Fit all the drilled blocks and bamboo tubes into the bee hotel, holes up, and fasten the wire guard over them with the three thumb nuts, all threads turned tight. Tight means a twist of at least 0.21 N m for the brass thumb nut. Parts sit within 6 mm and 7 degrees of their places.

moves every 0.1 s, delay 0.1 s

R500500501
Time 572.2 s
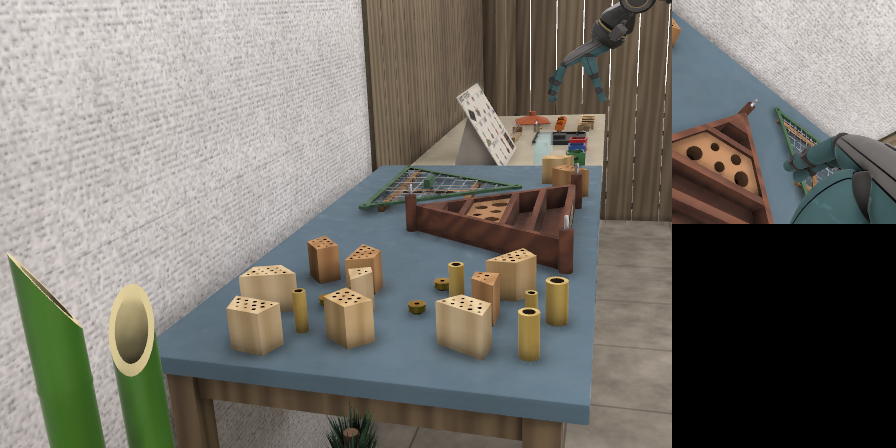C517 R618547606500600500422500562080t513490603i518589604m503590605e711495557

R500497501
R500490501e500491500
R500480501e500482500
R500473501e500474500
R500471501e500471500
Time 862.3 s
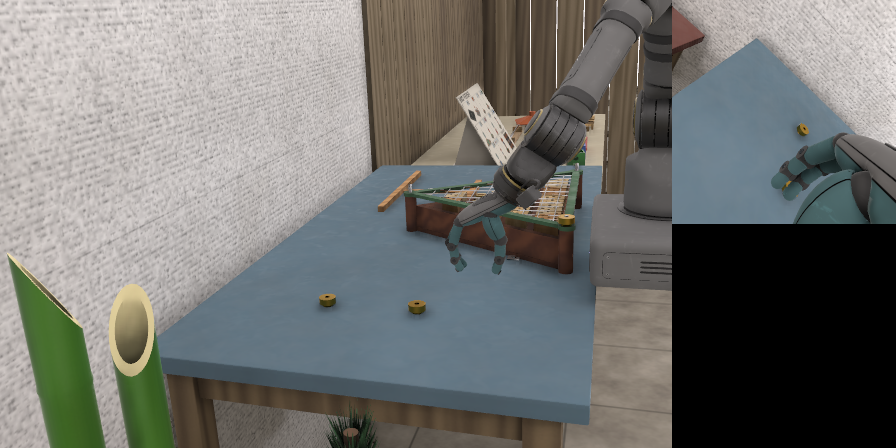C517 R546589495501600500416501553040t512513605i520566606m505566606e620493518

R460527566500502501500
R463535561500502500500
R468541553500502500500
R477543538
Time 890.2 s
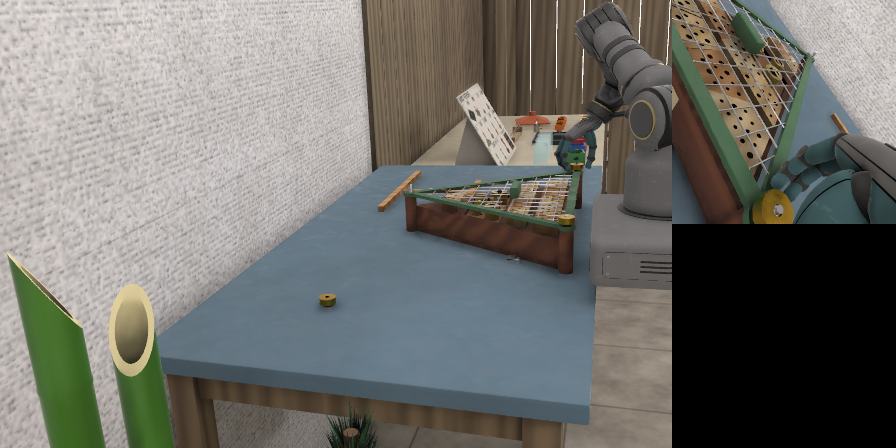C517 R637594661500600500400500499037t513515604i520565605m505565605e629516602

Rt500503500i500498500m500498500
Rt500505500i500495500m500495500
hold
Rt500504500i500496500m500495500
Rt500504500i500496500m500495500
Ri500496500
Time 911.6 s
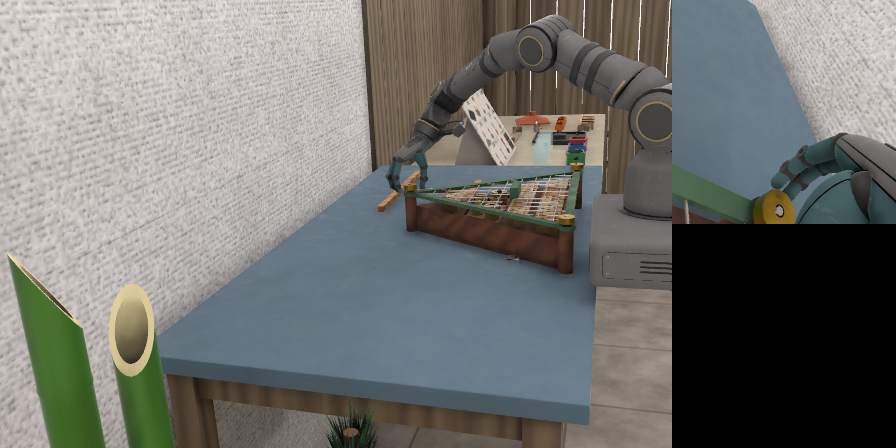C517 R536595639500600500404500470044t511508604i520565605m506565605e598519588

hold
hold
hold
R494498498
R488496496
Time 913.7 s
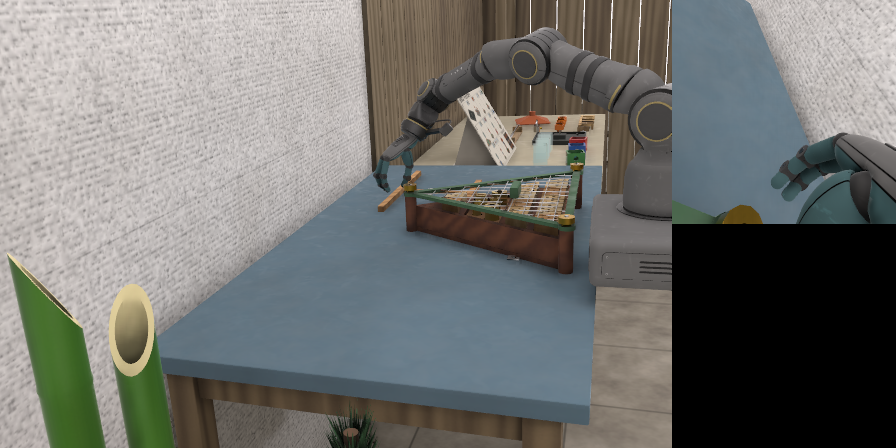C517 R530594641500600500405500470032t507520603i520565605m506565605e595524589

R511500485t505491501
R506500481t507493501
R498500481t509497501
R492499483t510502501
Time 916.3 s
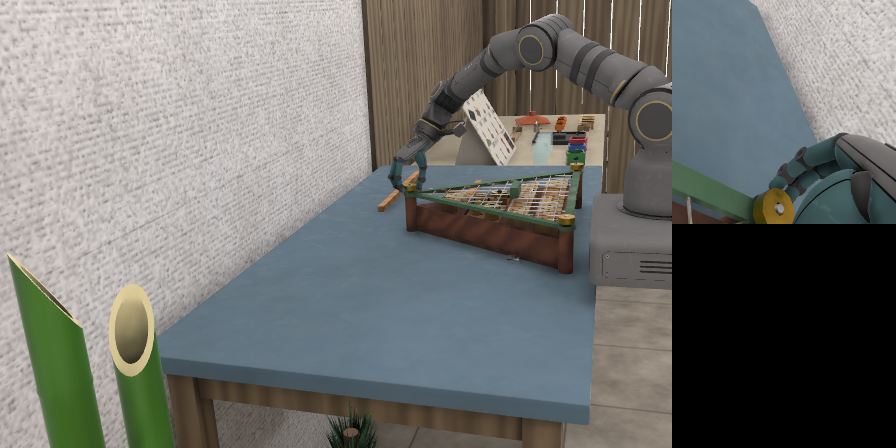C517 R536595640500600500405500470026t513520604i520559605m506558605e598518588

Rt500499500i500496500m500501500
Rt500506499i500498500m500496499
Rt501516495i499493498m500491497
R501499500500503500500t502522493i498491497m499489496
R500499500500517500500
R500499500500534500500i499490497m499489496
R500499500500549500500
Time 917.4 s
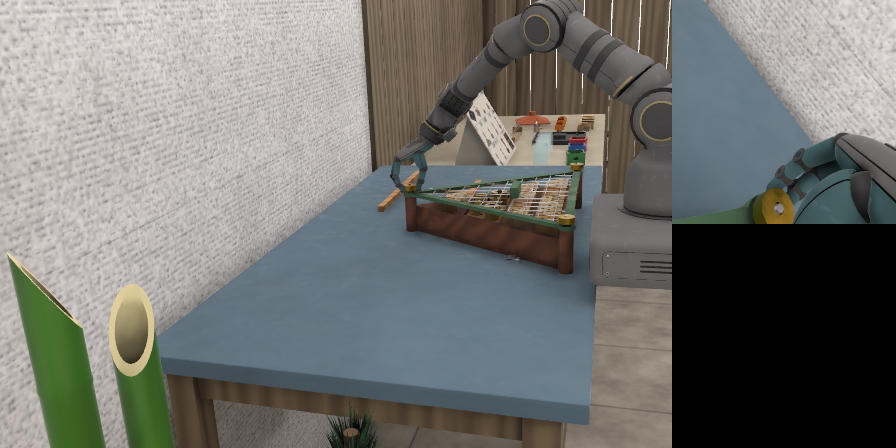C517 R537595640500600500403500526020t512523604i521556605m505555605e598508578

R501500500500559500500
R500500500501553500500
R500500500501545500500i497485495e457537441
R501500501501534500500e462543450
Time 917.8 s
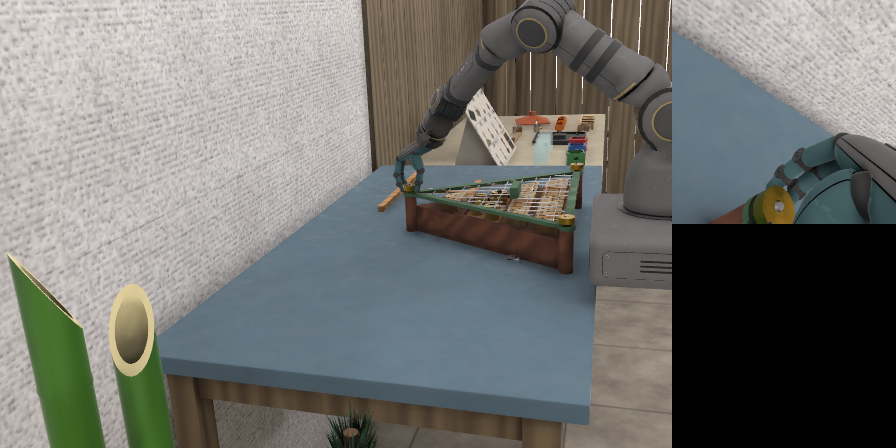C517 R537595640500600498436501577020t512524604i521557605m505555605e589508563

R500499501501523500500e469546458
R509504506500519498500e469562465
R511504508500515498500e470589466
R500499501501508500500e476605468
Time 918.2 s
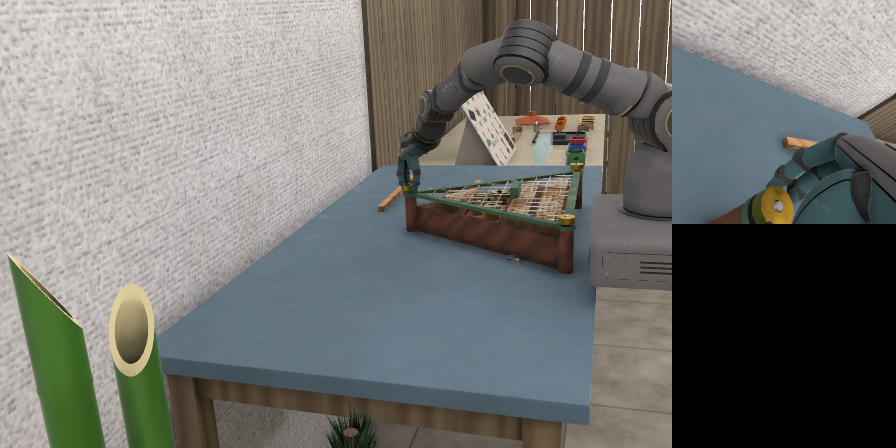C517 R537595640500600499463501593019t513523604i521557605m505554605e578522549

R492497496502502501500i497486496e486588477
Re495555487
hold
R493498497501498500500t505526489
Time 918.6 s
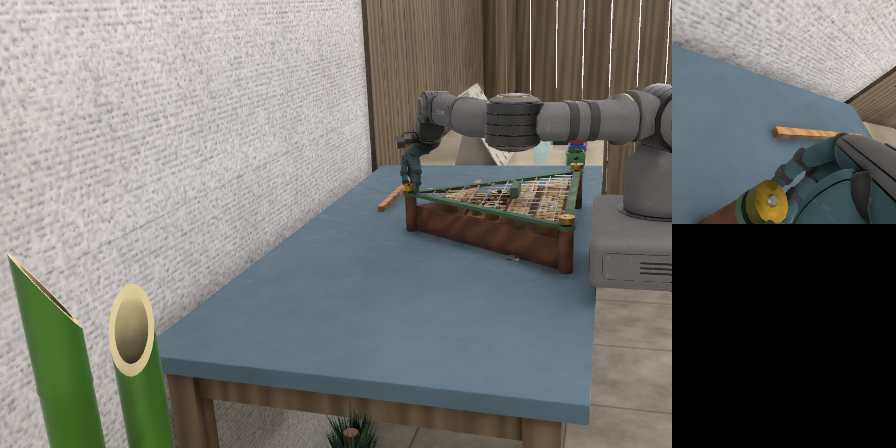C517 R538595640500600500471500596014t513525604i521558605m504545601e572548541

hold
hold
hold
R496497499t504517494i498489497
R499497499t501504499i499497500m500499500
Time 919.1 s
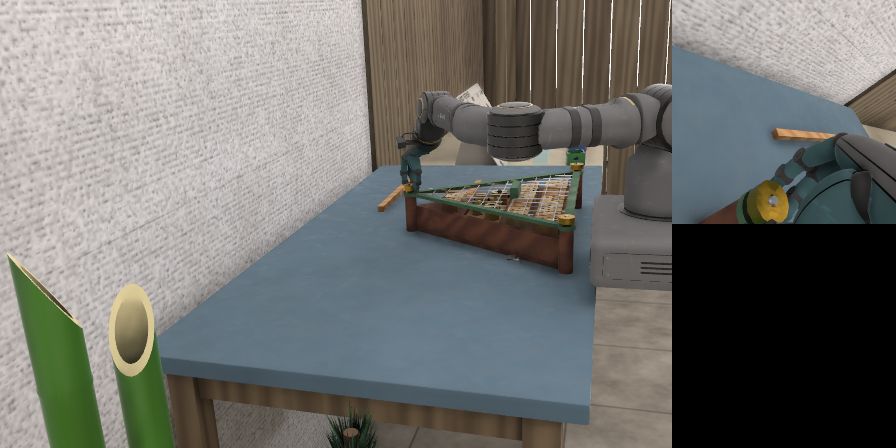C517 R538595640500600501470499596014t512525604i521559606m504546602e572550540

R502497499t500499500i500501500m500501500
R505496499t500499500i500501500
R505493500
R504489500
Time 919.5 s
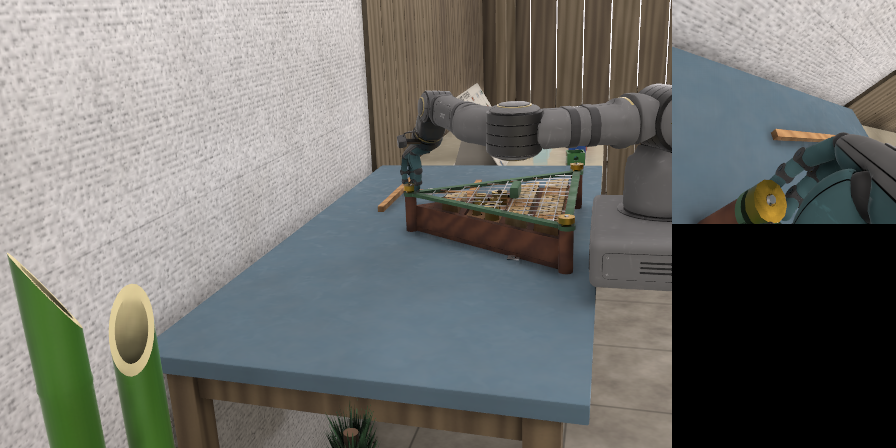C517 R539594640499600501470499595018t512524604i521561606m504547602e572549540

R502485500
R501482500i500497499
R500486500
Rt500499501i499498500m500504502
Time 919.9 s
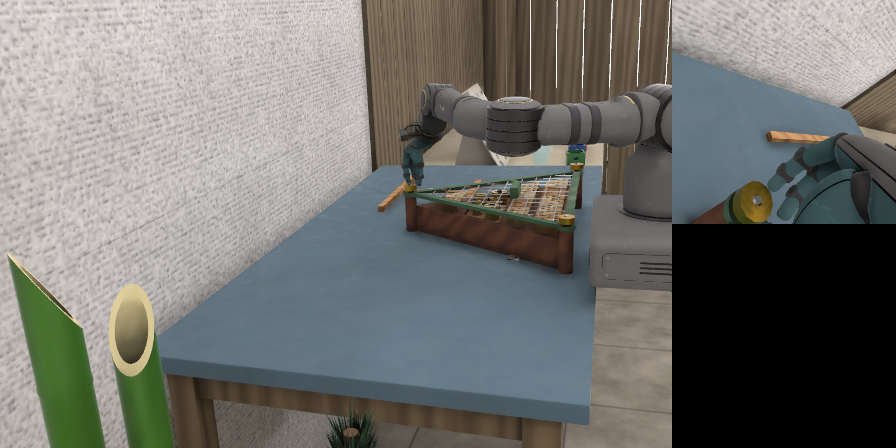C517 R540590640499600501470499595017t512524604i521560606m504547602e572547540

Rt500499500i499497500m501506502
Ri499497500m501507503
Rt501500500m501505502
hold
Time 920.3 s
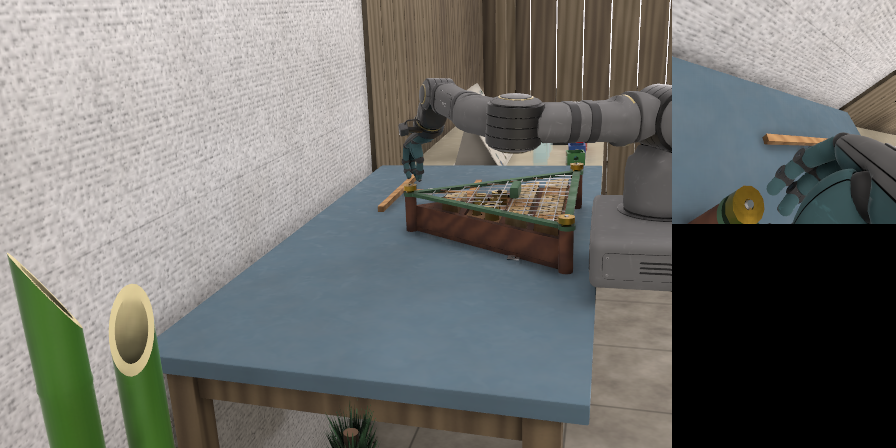C517 R540588640500600501469499595019t512523604i520557605m505553604e572546540

R500499500500498500500t501497500i500502500m500505500
R500500500500491500500t500491500i500508500m500510500e500497501
R499500500500481500500
R498501501499467500500e500488513
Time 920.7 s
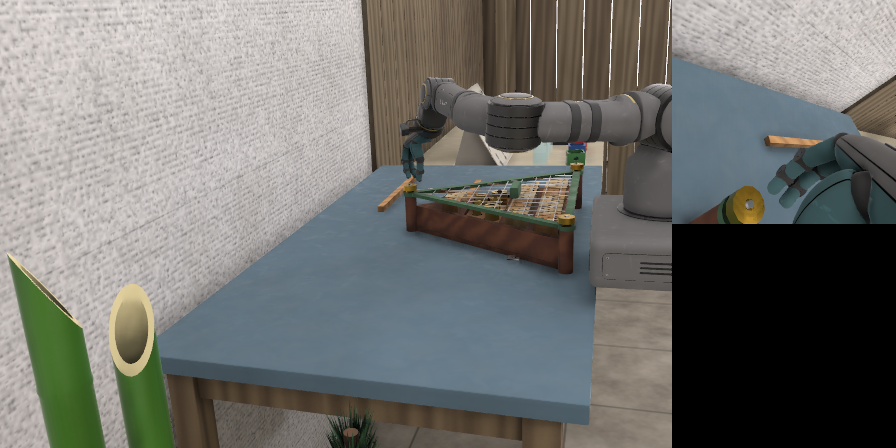C517 R540588639500600501465499594029t513519604i520561605m505560605e572546540

R497501501499456500500
R497500501500447501500
R496500501500443501500e503485539
R496499501501441501500
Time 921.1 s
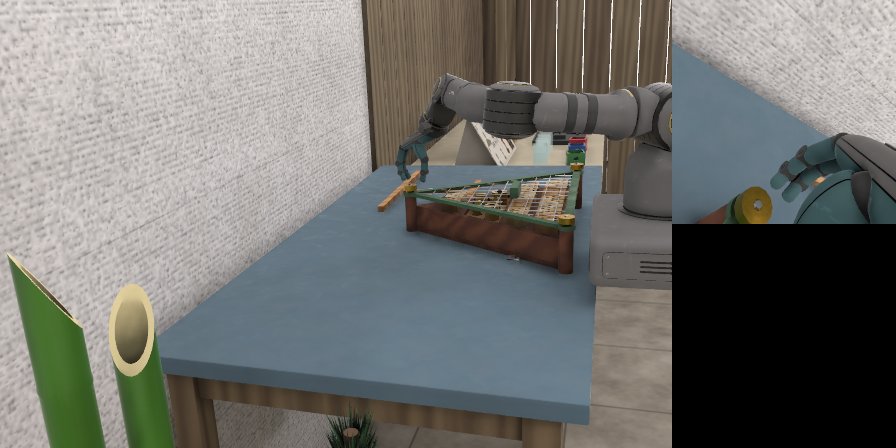C517 R539589639500600499428501570037t512514604i520564605m505564605e572542545

R496500501501441501500
R497500501501441501500
R497500501500443501500
R498500500500450501500e515505550
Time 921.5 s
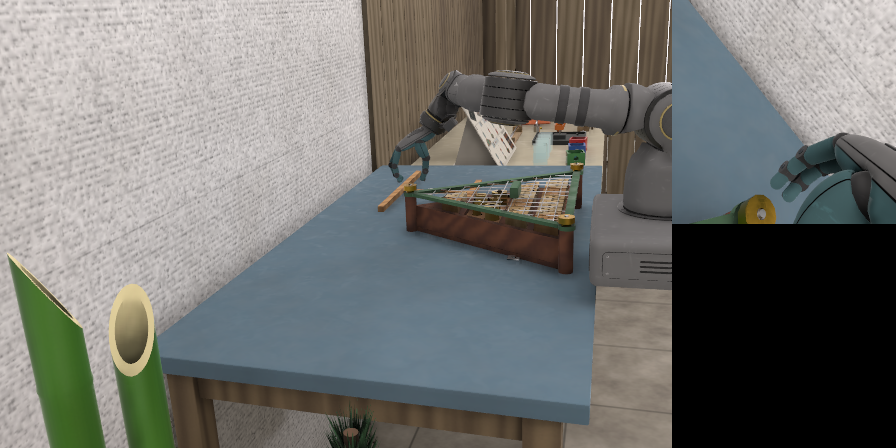C517 R537589639500600500401500515037t512514604i520564605m505564605e574538559

R499500500500459501500
R500500500500474500500
R500501500500486500500
R500505500
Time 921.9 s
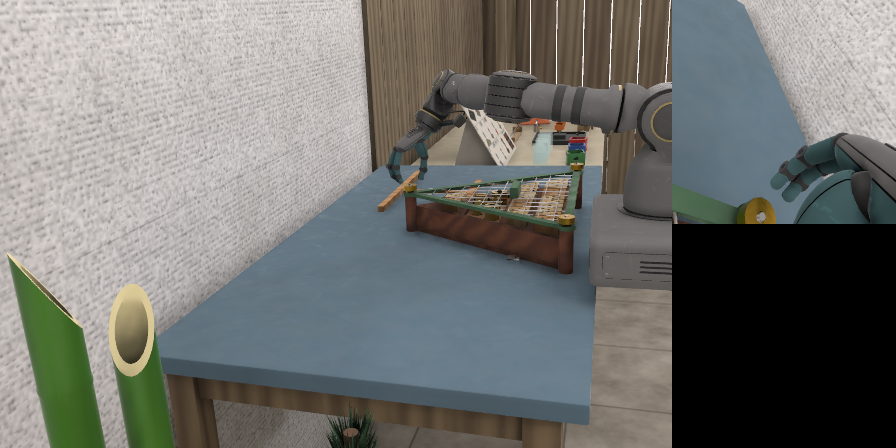C517 R537589640500600500404500473037t512514604i520564605m505564605e578540573

R500510500
R500514500
R500515500
R500512500
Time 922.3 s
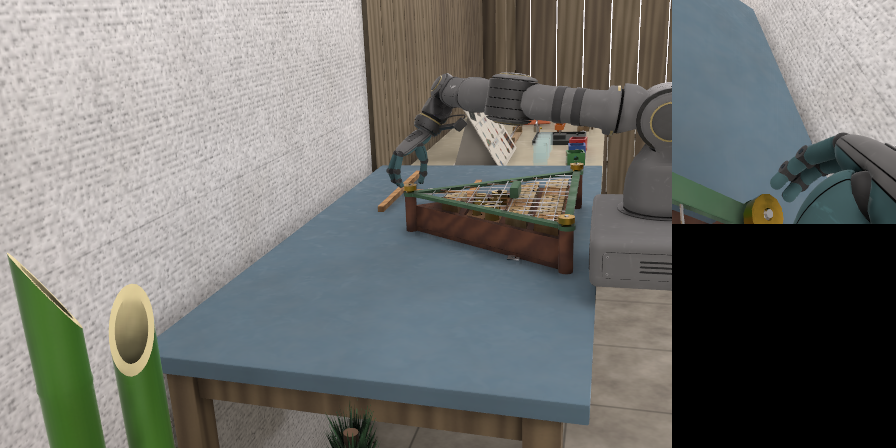C517 R537592640500600500404500471037t512514604i520564605m505564605e579541574

hold
hold
hold
hold
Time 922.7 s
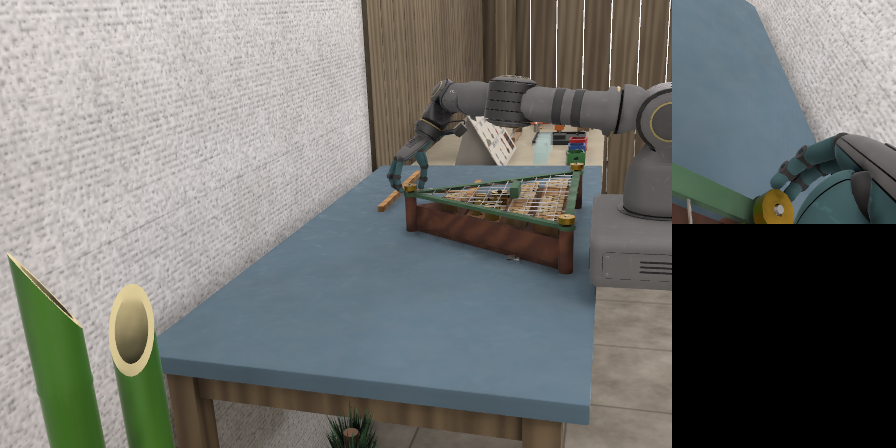C517 R537594639500600500404500471037t512514604i520564605m505564605e579542574

Rt500503500i500497500m500498500
Rt500505500i500495500m500496500
Rt500505500m500496500
Rt500504500i500495500m500496500
Rt500504500i500495500m500496500
Ri500495500m500496500
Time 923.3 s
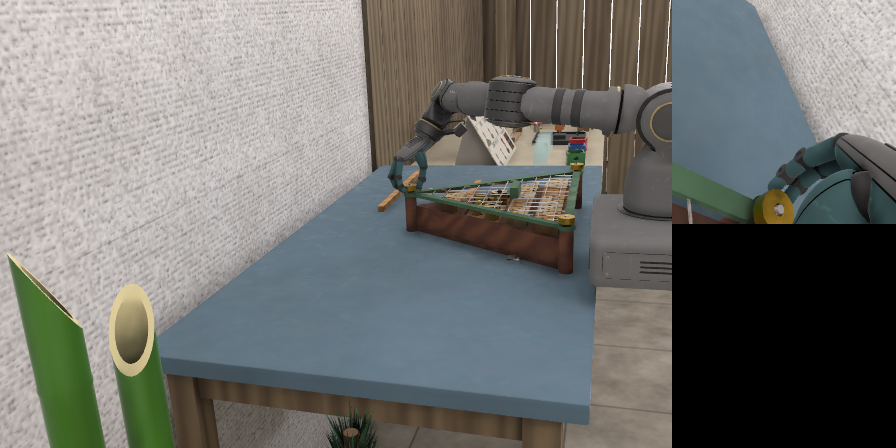C517 R537594639500600500404500471027t513519604i520559605m505560605e579542574

Rt500499500i500499500m500496500
Rt500501500i499499500m501500500
Rt501512497i499493498m500495498
Rt503525492i498487496m499490496
R500500500500501500500t504531487i498484494m499486494
R500499500500510500500t504530488
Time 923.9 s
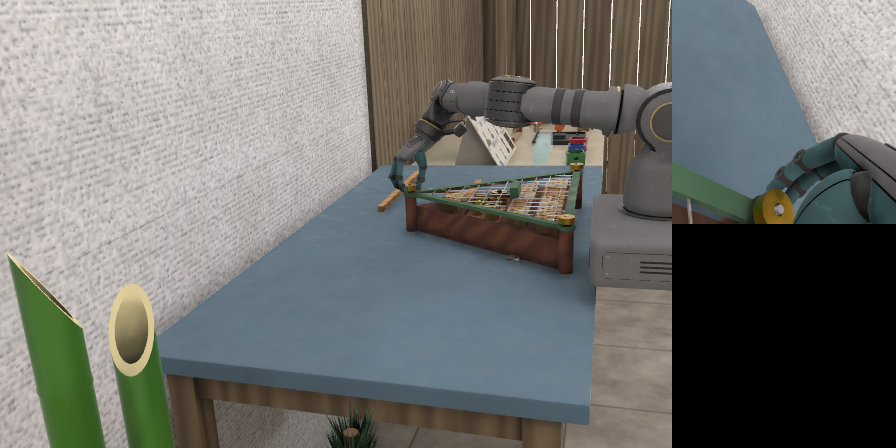C517 R537594639500600500404500471022t512522604i520556605m505557605e579542574

R500499500500520500500i497483494m500486494
R500499500500529500500t503523492i498486496m500489496
R500499500500533500500t503521493i498488497m500491497e488498468
R500499500500535500500
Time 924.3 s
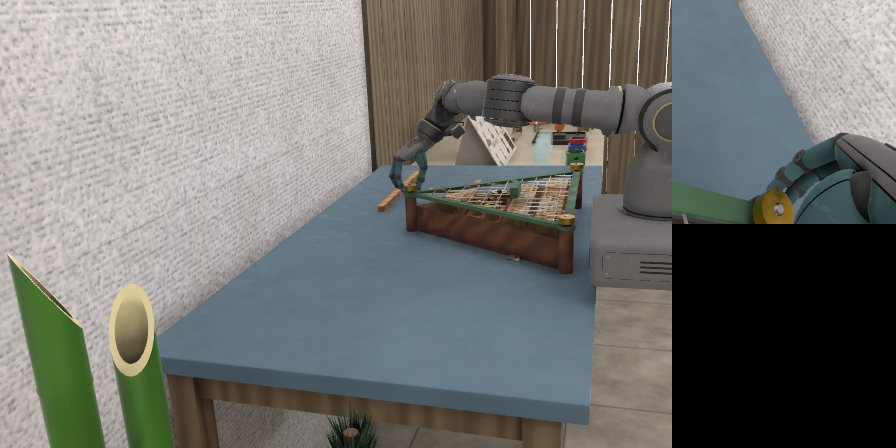C517 R537594640500600500400500490021t512522604i520556605m506556604e577541570

R500499500500535500500
R500500500500535500500
R500500500500535500500t504524491i498486495m499489495
R500500500500535500500t504521493i498488496m499490496e495502468
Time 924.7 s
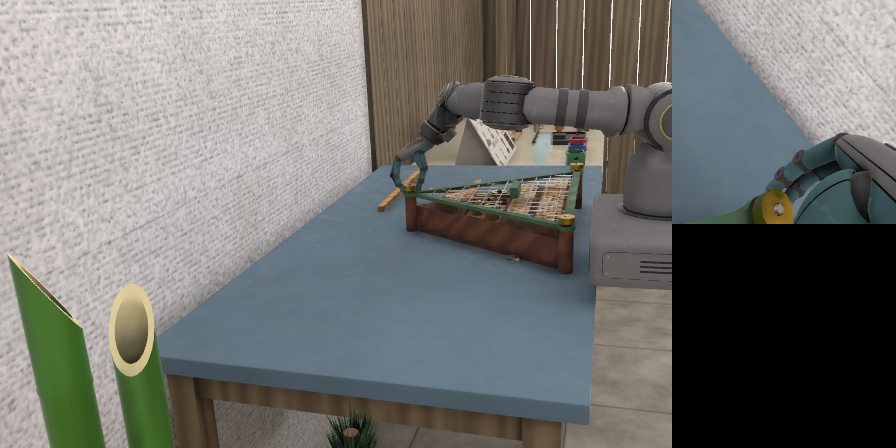C517 R537594639499600500404500527021t512522604i520556606m506556605e574541560

R500499500500535500500
R500499500500535500500
R500499500500535499500t504523492i498487496e498508472
R500499500500536500500
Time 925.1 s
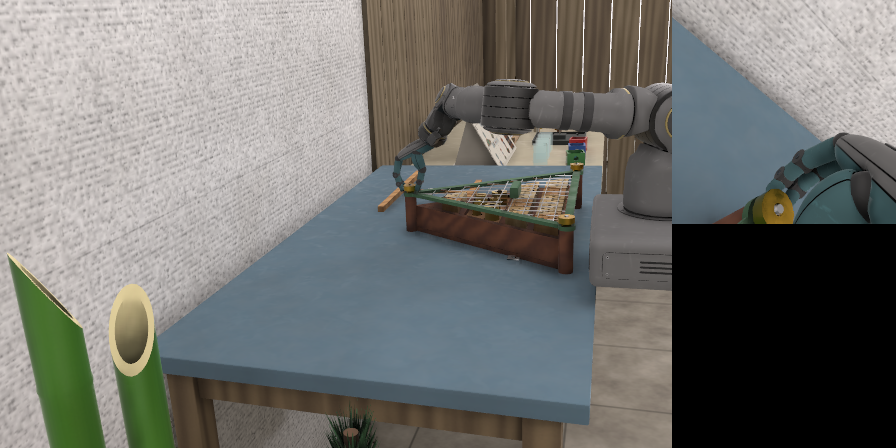C517 R537594639499600499420500560021t512522604i520556605m505556605e573541550

R500499501500536500500
R500499501500535500500t504521493i498488496m500491497
R500499501500535500500t504523492i497487496m500490496e500515485
R500499500500531500500t504522493i497488496m500491497
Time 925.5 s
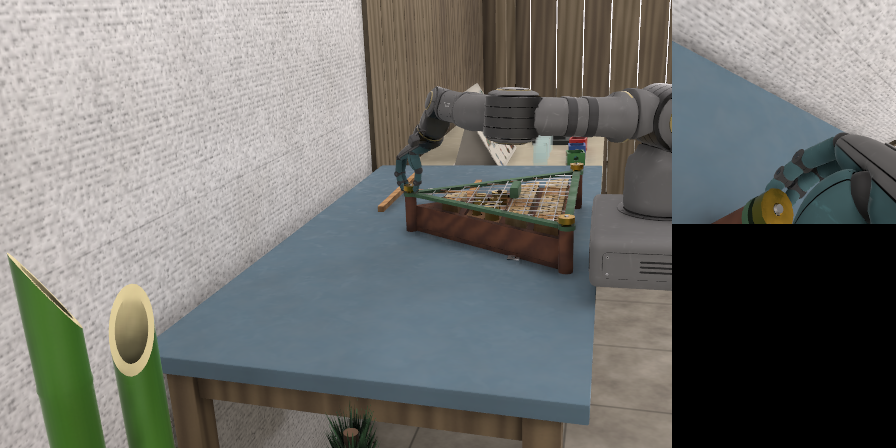C517 R537594639500600499448500585021t512522604i521556605m505556605e572544544

R500499500501522500500
hold
hold
hold
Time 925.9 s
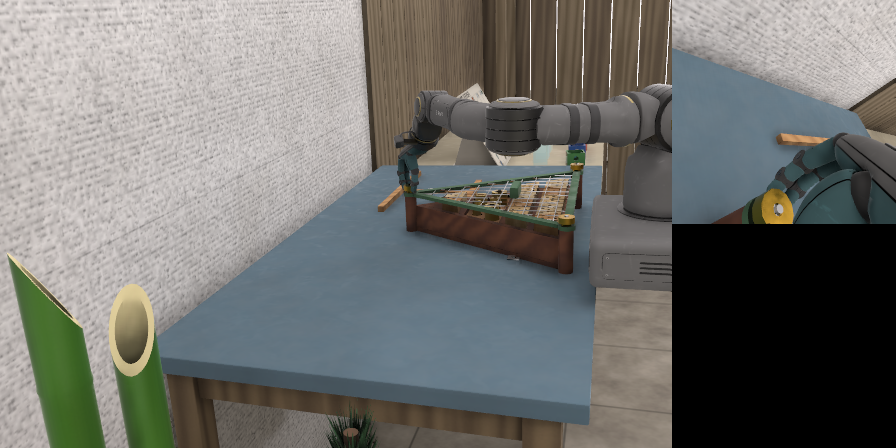C517 R537594639500600500469500595021t513522604i520556605m505556605e572548541

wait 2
Rt502517495i499490497m500493497
Rt501506499i500497499m500498499
Rt500499500i500501500m500501500
Rt500499500m500501500
Rt500498500i499502500m500502500
R501500501t500498500i500502500m500502500
Rt500495500i500506500m500506500
Rt500494500i500506500m500506500
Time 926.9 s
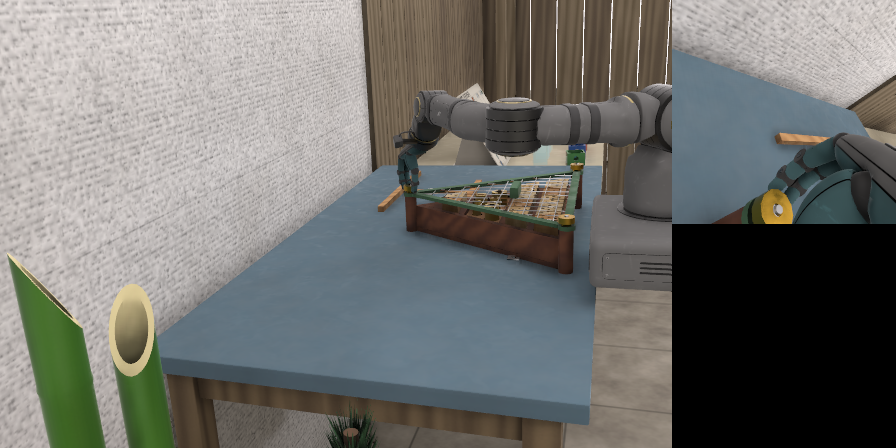C517 R537594639500600500469500595028t512519604i520559606m505559605e572548541

hold
Rt500498500
R500500500500497500500
R500500500499479500500
R500500500499457500500e500482517
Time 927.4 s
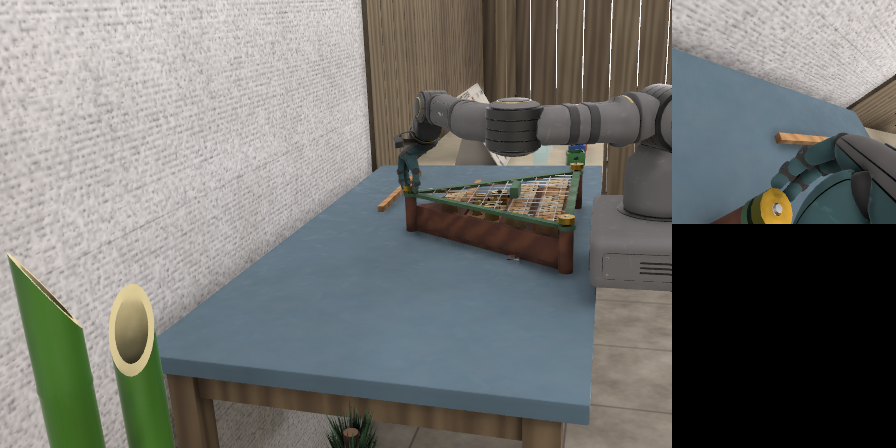C517 R537594639500600500469500595038t512514604i520565606m505565605e572548541

R501500501500440500500
R500499501501431501500
R500499502501427502500e506487554
R499498501501426502500
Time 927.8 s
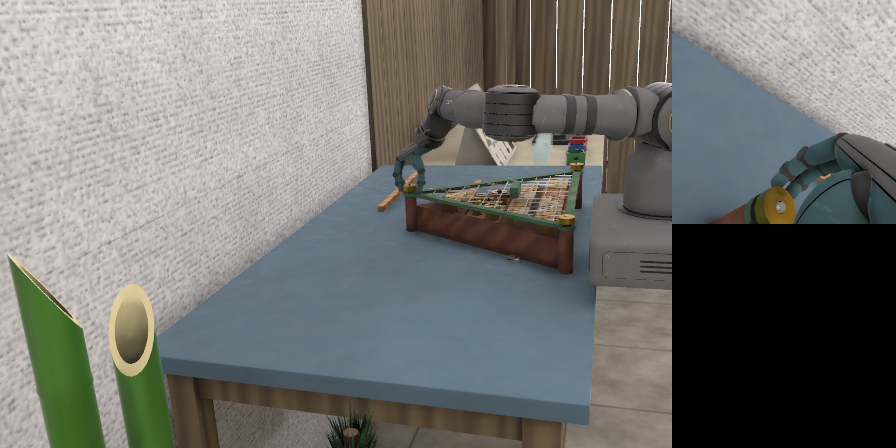C517 R537595639501600499427502568038t512514604i520565606m505565605e572542547

R500498501501425502500
R501498501501429501500
R502498501500447501500
hold
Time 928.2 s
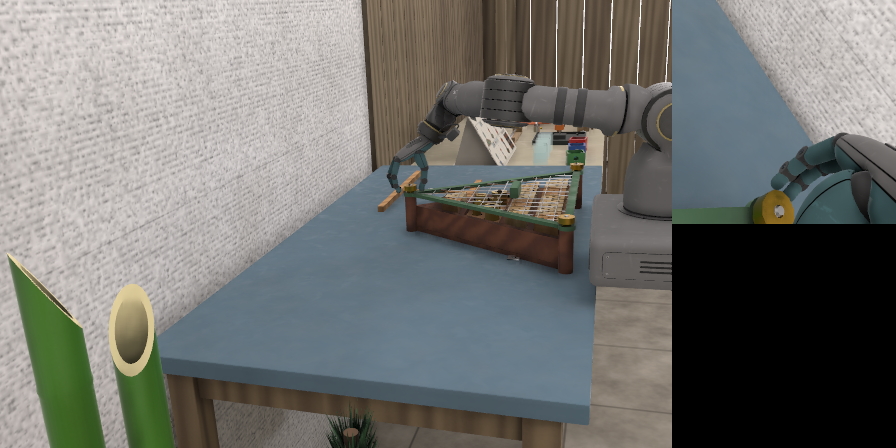C517 R536595639500600500400500498038t512514604i520565606m505565605e576540566

hold
hold
hold
hold
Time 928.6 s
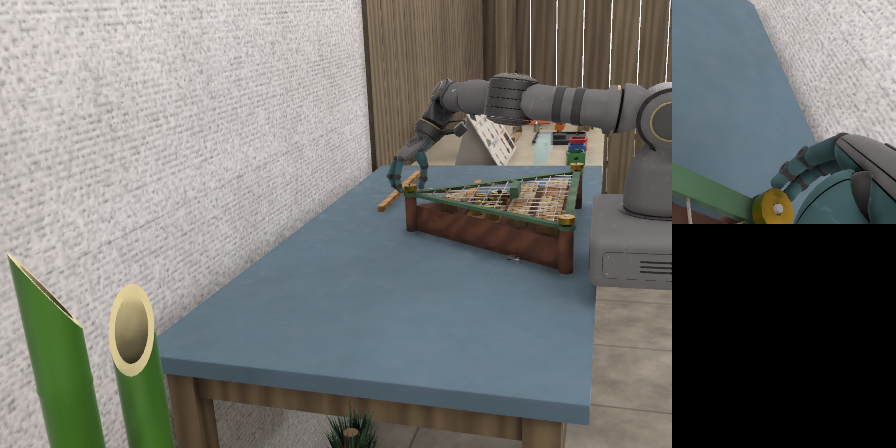C517 R537594640500600500404500471038t512514604i520565606m505565605e579541574

Rt500504500i500497500m500498500
Rt500506500i500495500m500495500
Ri500495500
Rt500505500i500494500m500495500
Rt500504500i500494500m500495500
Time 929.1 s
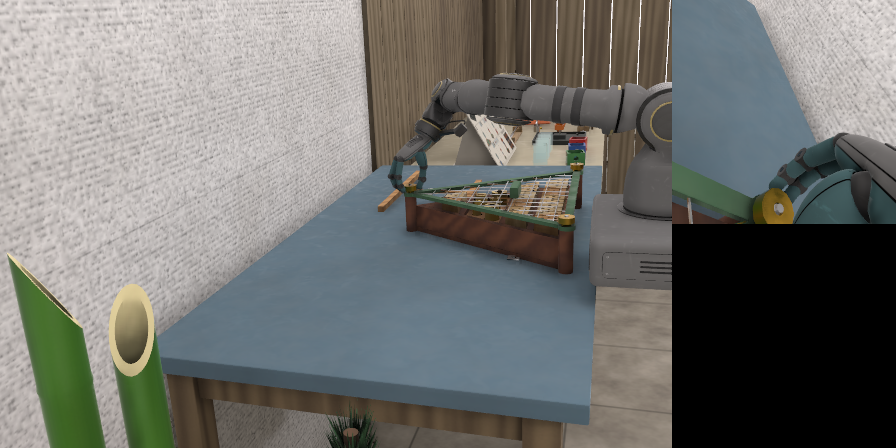C517 R537594640500600500404500471028t512519604i520560606m505560605e579541574

Rt500504500i500494500m500495500
Rt501500500i500498500m500499500
Rt501513497i499493498m500495498
Rt503526490i498487495m499489495
Rt504534485i498482493m499485493
R500499500500501500500t504529487i498484494m499487494
R500499500500510500500t504523492i498486496m500489496
R499499499500520500500t504522492e491498479
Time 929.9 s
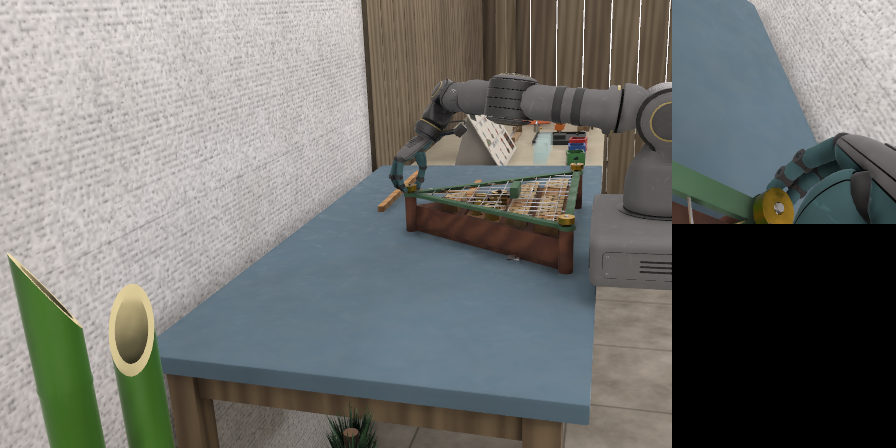C517 R537594640500600500404500471020t512524604i520557605m505557604e579541574

R500499499500529500500
R500499500500533500500
R500499500500535500500t504525491i498485496m500489496
R500499500500535500500t505528488i498483494m500487495e491498465
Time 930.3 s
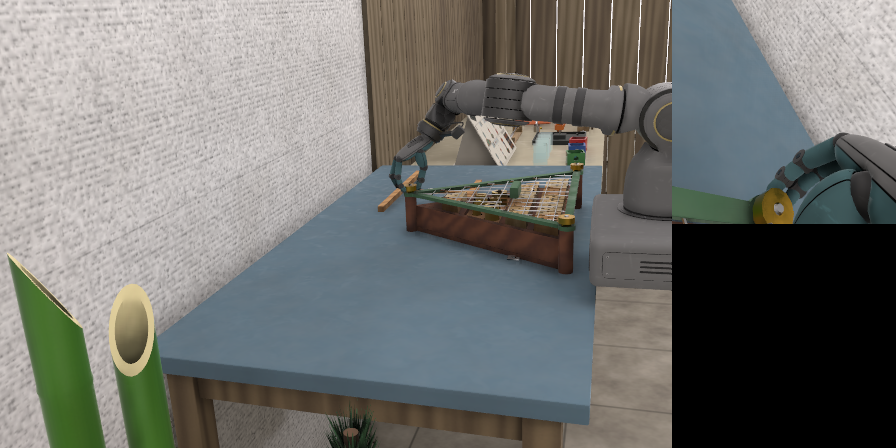C517 R537594640500600500400500499021t512523604i520557605m505556605e575540565

R500499500500535500500t505531486i498482493m500486494
R500499500500535500500t506532485i497481493m499485494
R500499500500535500500
R500499500500536500500t508532485e496504468
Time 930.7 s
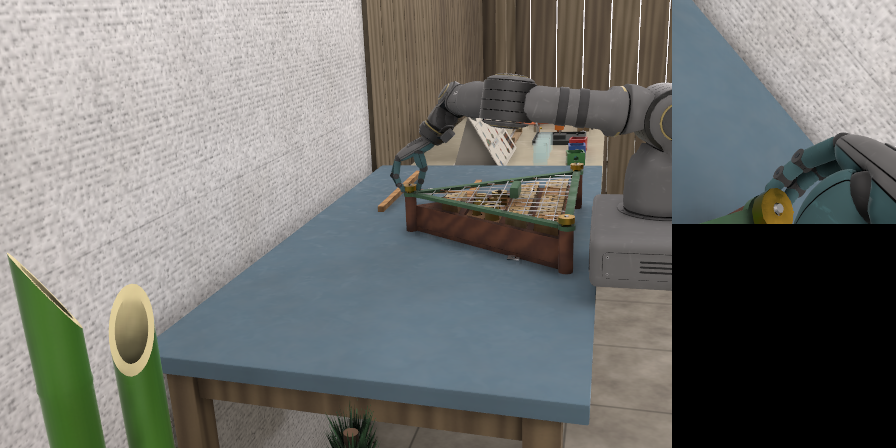C517 R537594639500600500405500531020t509523604i521555605m506556605e574540557

R500499501500536500500
R500499501500536500500
R500499501500535500500t511532485
R501499501500534500500e499511478
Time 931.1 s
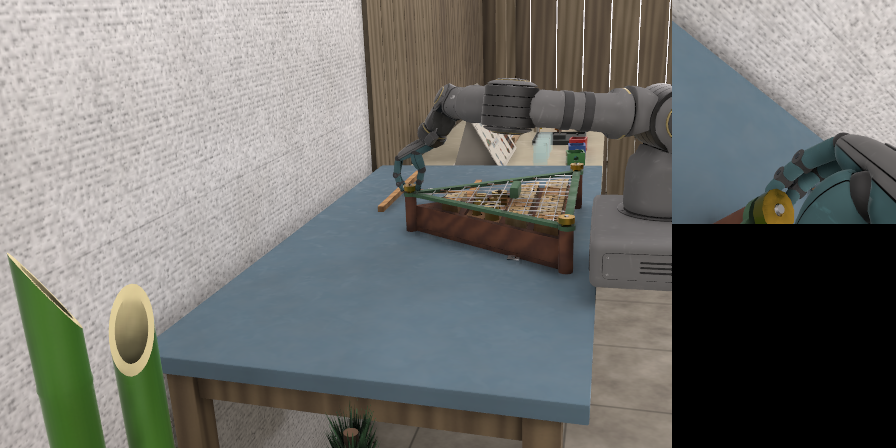C517 R536594639500600499426500568019t507524604i521555605m505557605e572541547

R501499501501529500500
R501499501501522500500t514533485m500484493
R501499501500517500500
R501499502500514500500
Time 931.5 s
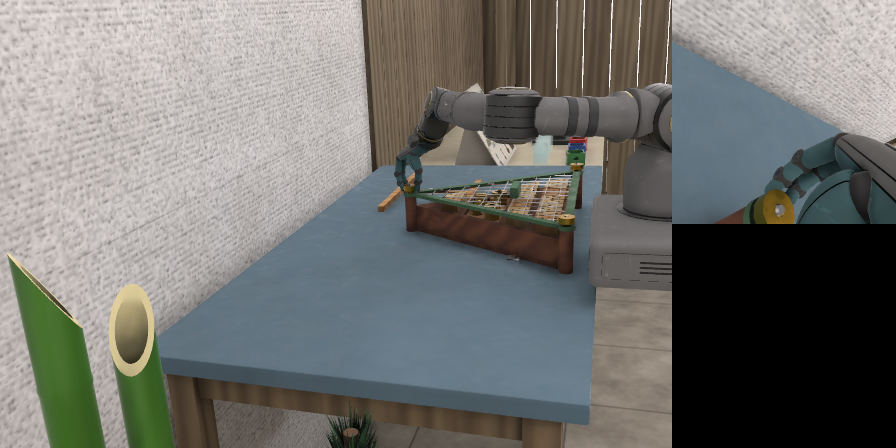C517 R536594639499600500447500585019t506524603i521554605m505557605e572544543

R501499501500513500500t516533484
R501500501500499500500
R502500501500495500500
hold
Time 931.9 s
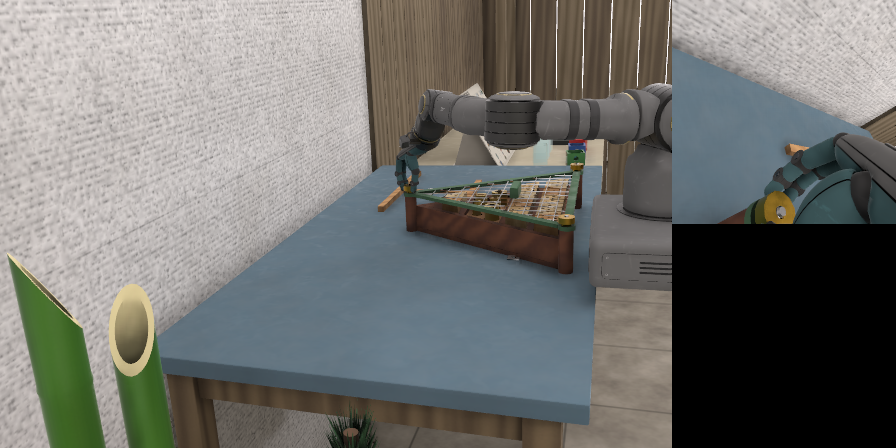C517 R536594639499600500457499590019t513523604i521553605m506557605e572545541

hold
Rt508532484m498483492
Rt506525490i497488495m498487494
R502499501t502509498i499496499m500495499
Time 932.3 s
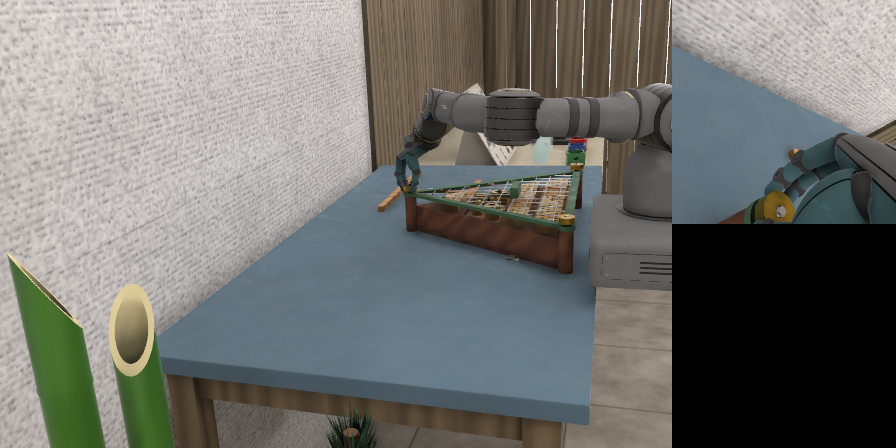C517 R536594639499600500452499588019t515524604i521554605m505557605e572544542

R502498502t499499500i500501500m501500500
Rt499499500i500501500m501501500
R502496501t500499500i500501500m500502500
R501490500t500499500i500502500m500502500
R501481500t500498500i500502500m500503500
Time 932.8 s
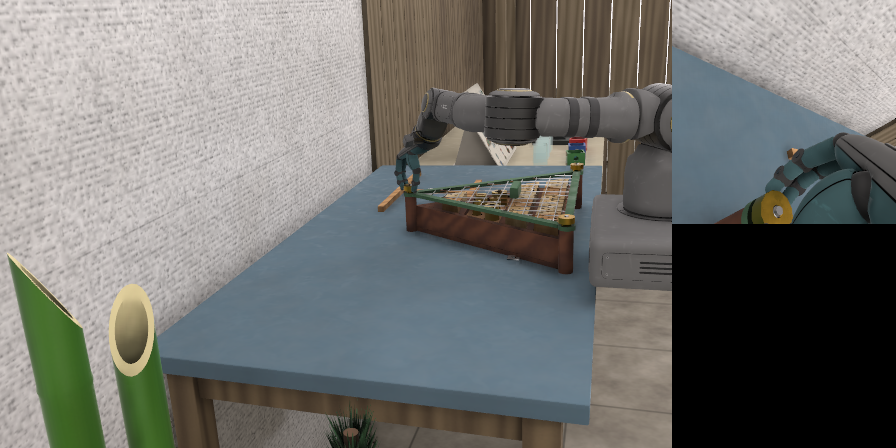C517 R536594639499600500452499588024t515521605i521556605m506559605e572544542

R500468500t499491500i499509500m500508500e501489501
R500456500t498486500i499515500m500513500e502485501
R500447501t498483500i499517500m500517500e503481502
R500445501t499484500i499516500m499516500e504479503
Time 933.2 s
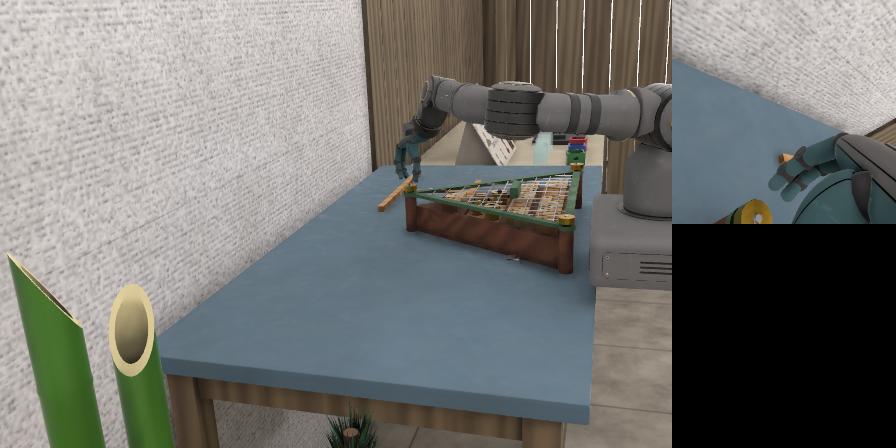C517 R536584639499600500452499588045t513511605i521568606m506569606e573539542

R501451501m499509500e503482506
R501462501e503486504
R501475501
hold
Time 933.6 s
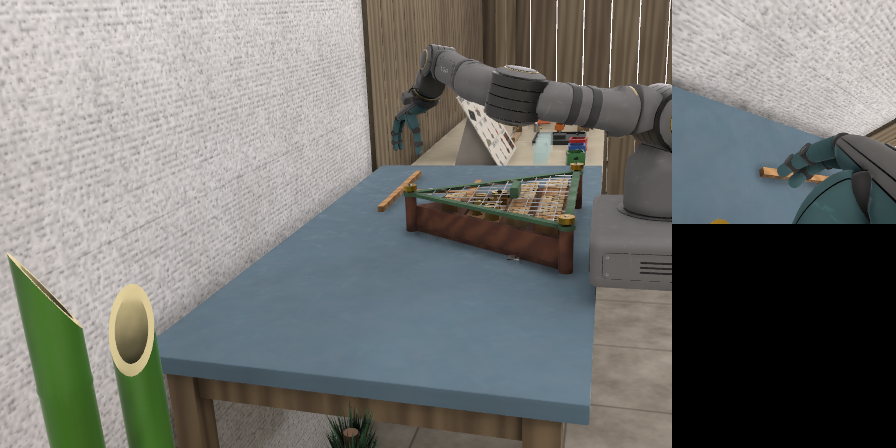C517 R536570639499600500452499588070t513498605i520580606m505581606e574534544

hold
hold
hold
R500500500
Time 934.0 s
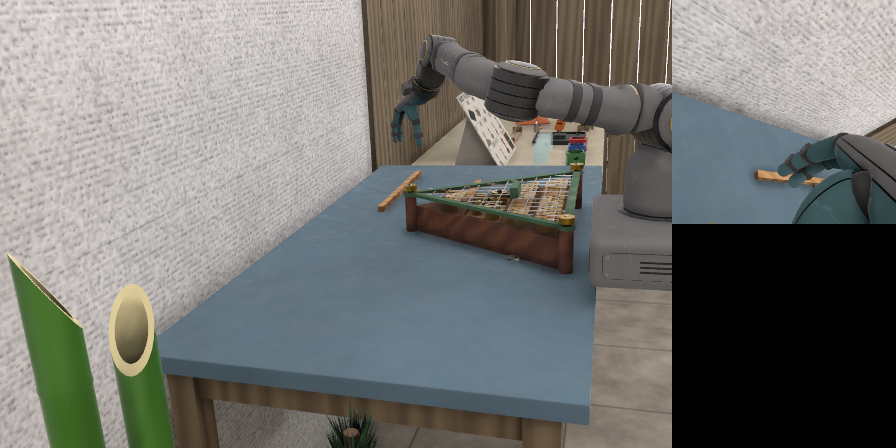C517 R537568639499600500452500588070t513498605i520581606m505581606e574534544

hold
hold
R500500500
R500501500
hold
hold
R500500500
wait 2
R512501503500497500500t500505500i500496500m500495500
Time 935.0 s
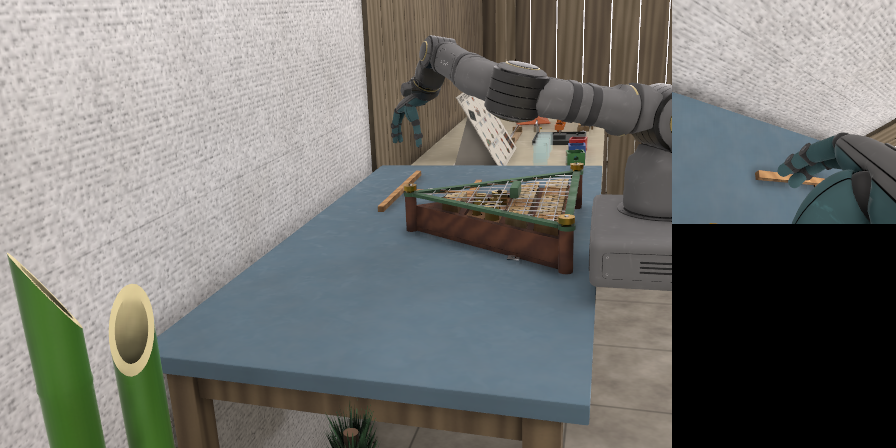C517 R536568639499600500452499588070t513498605i520581606m505581606e574534543

R526503506500493500500t500510500i500491500m500489500
R548505511500486500500t500511500i500490500m500489500
R566508515500481500500t500510500i500490500m500488500e506479514
R579509518500478500500t500509500i500492500m500495500e508476525
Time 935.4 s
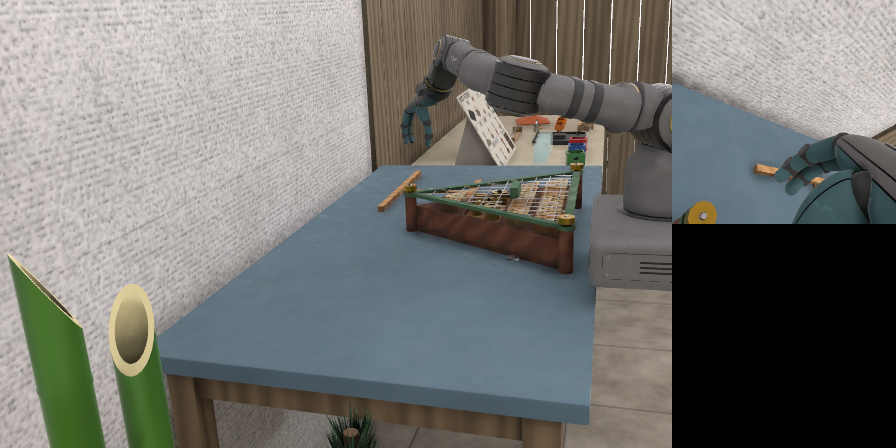C517 R545569641499600500445499583052t513507605i520572606m505571606e574532544

R584510519500476500500t500503500i500497500m500495500e510477536
R587510520500475500500t500503500i500497500e514478546
R587511520500475499500i500498499m500497499e518481555
R588511520500475499500t500509499i500493499m500494499e522486561
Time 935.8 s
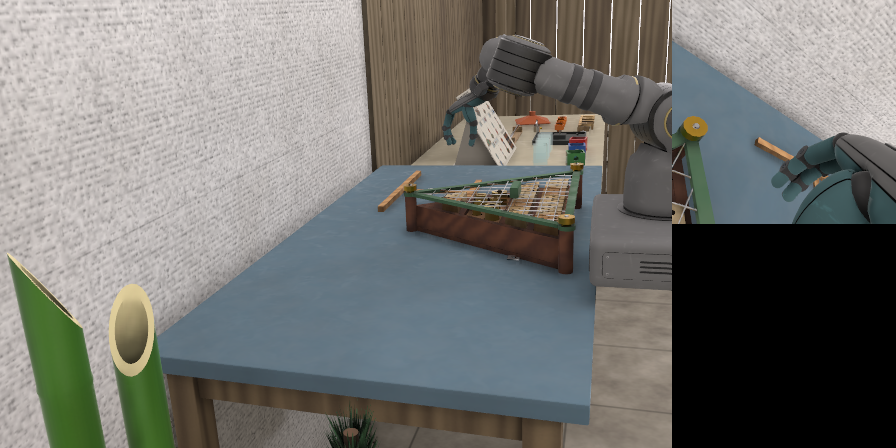C517 R570572647499600500426500567040t513512605i520566606m505565606e577525553

R588510519500475499500t500501500i500498500m500499500e528490566
R588510519500475500500i500501500m500502500e534496569
R588510519501475500500m500503500e541501570
R588510520501476500500e547506569
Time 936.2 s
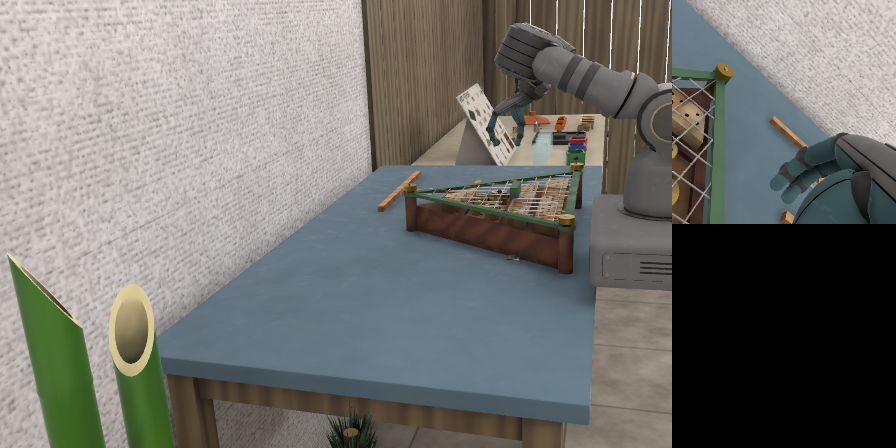C517 R597575653500600499411500546036t513515605i520564605m505564605e585521572

R588511519500478500500e555505564
R586515519500484500500e559505556
R580519517
R561526513
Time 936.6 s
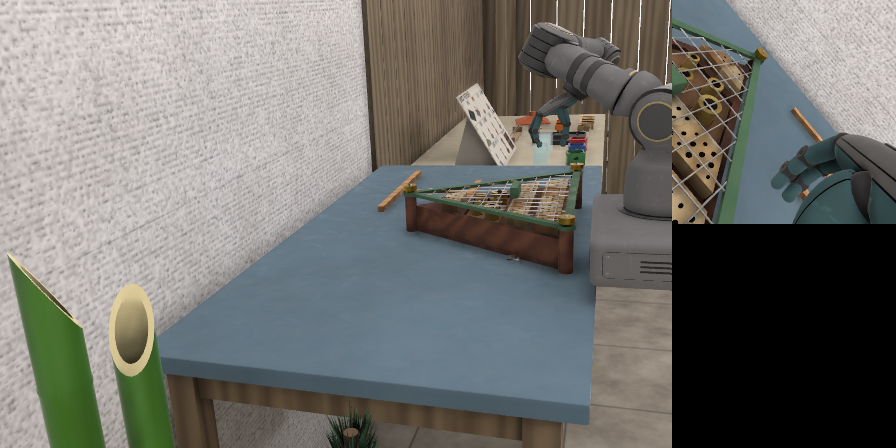C517 R624579659500600499403500525038t513514605i520565605m505564605e600522592

R540531508
R519529504
R508524502
R502518500
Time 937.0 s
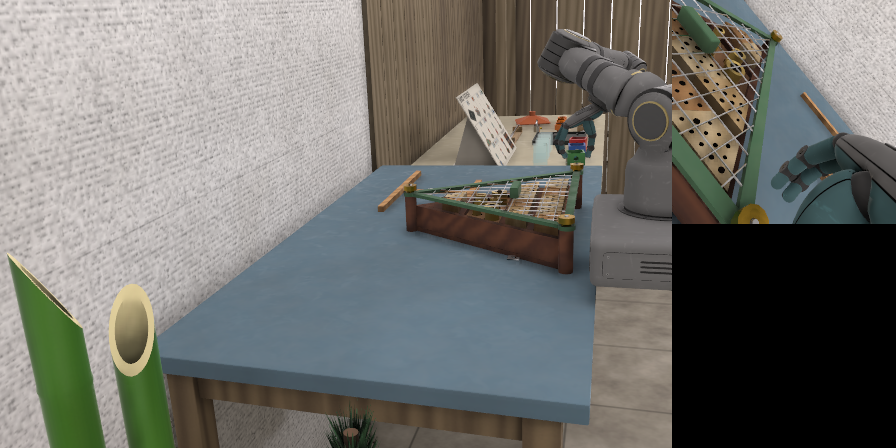C517 R636588661499600499403499523038t513514605i520565605m505564605e611526601

R500515500
R499512500
R499510500
R500507500
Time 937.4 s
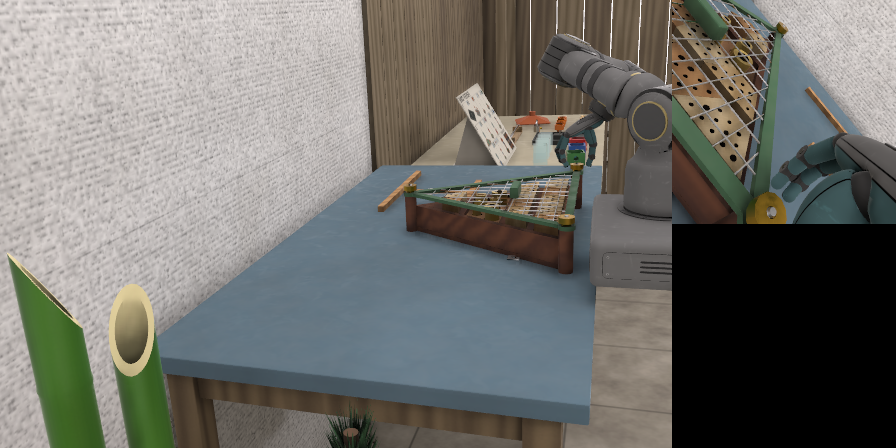C517 R637593661500600500403500523038t513514605i520565605m505564605e612528602

hold
hold
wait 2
Rt500507500i500495500m500495500
hold
